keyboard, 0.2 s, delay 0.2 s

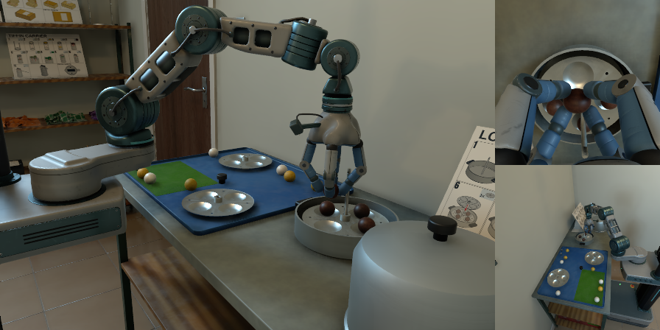R 178 289 802, 0 100 0, 30 0 95, 29, tips 0 -24 157, 23 0 157, 0 23 157, -24 0 157. Base. Camera 1243, 0 29 96, 100 -1 0

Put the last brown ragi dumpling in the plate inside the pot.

> f23 w1 x15
